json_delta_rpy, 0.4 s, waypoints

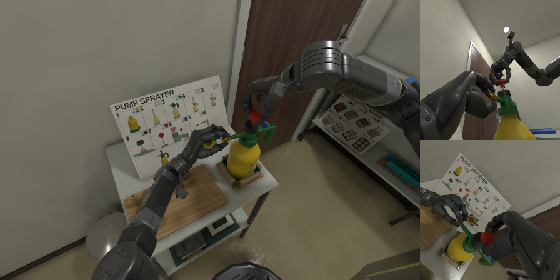R 481 -159 305, 0 0 -100, 98 19 0, 29, tips 16 24 124, 24 68 125, 6 67 125, -10 43 56, -22 42 51. L 496 -69 222, -15 -99 -1, -26 4 -96, 20, tips 15 -30 124, 24 -65 125, 5 -64 125, -10 -42 59, -22 -41 53. Base. Camera 165 182 703, 55 -33 -76, -48 -88 3

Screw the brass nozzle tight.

{"right": {"position": {"x": -0.5, "y": 0.2, "z": 0.1}, "rotation": {"roll": -0.1, "pitch": 0.0, "yaw": 0.0}, "grip": 0.14, "thumb": {"thumb_x": 0.0, "thumb_y": 13.0, "thumb_z": -3.0}, "index": {"index_x": -1.1, "index_y": -7.2, "index_z": -1.8}, "middle": {"middle_x": 0.8, "middle_y": -6.1, "middle_z": -2.1}, "ring": {"ring_x": -0.1, "ring_y": 0.2, "ring_z": 0.0}, "little": {"little_x": 0.3, "little_y": 0.0, "little_z": -0.1}}, "left": {"position": {"x": 0.2, "y": 1.7, "z": 0.5}, "rotation": {"roll": 11.4, "pitch": 46.9, "yaw": 9.5}, "grip": 0.24, "thumb": {"thumb_x": 0.0, "thumb_y": 1.8, "thumb_z": 0.9}, "index": {"index_x": -0.2, "index_y": -0.9, "index_z": 0.0}, "middle": {"middle_x": 1.0, "middle_y": -1.8, "middle_z": 0.0}, "ring": {"ring_x": 1.0, "ring_y": 2.4, "ring_z": 6.0}, "little": {"little_x": 1.0, "little_y": 1.0, "little_z": 5.0}}, "base": {"forward": -0.1, "left": 0.0, "turn_left": 0.0}}
